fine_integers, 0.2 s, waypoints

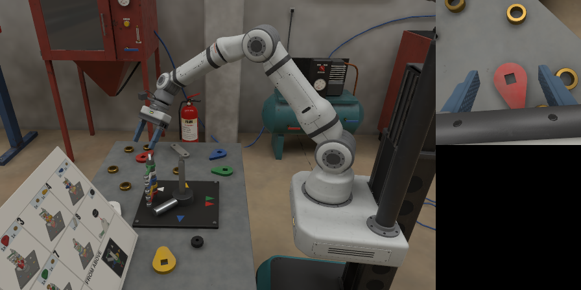R 702 -48 888, 32 52 -79, 86 -51 1, 73. Camera 314 931 1434, 11 -87 -48, -99 -13 1
70159,-4791,88779,-23501,-13519,-8107,7258

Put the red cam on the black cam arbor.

70171,-4810,88660,-23509,-13521,-8109,7258
